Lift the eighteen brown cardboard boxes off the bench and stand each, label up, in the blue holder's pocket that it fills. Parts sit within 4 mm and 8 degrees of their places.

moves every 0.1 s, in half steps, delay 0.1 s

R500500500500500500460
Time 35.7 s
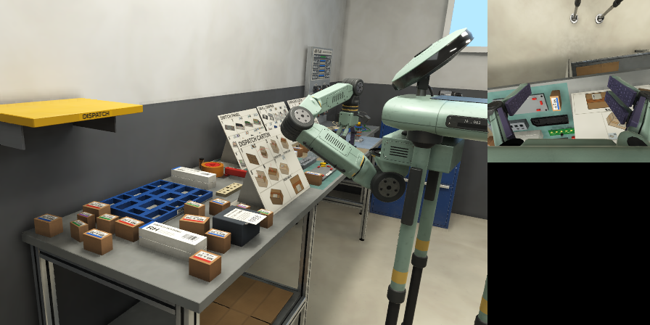C514 R607580642500600500440500420120e546548582

R496502510500498500460
R490506525500496500460
R481512542500488500460
R477516553500476498460
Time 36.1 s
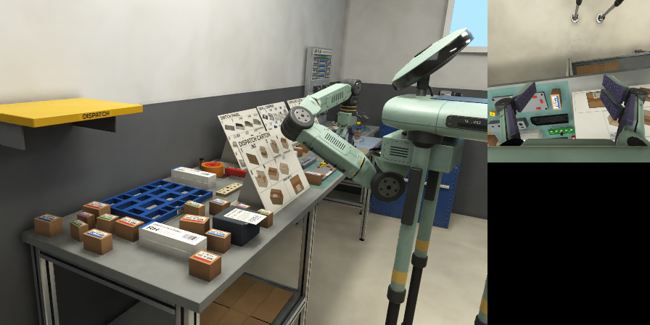C514 R604582649500600500445500416095e546549584

R478514551500466498460
R481512544498462498461
R484510536500462498500e499514522
R487508530500464500500e497518522
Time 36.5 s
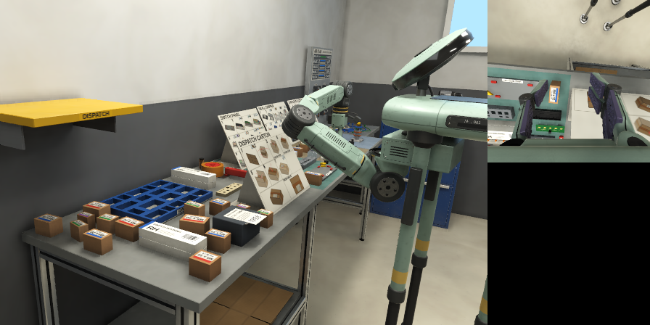C514 R601584657502600499466500406063e547549588

R488508526500462498500
R488506526500462498500e503498505
R490506525500462498500e496514515
R490508525500464498500e495516517
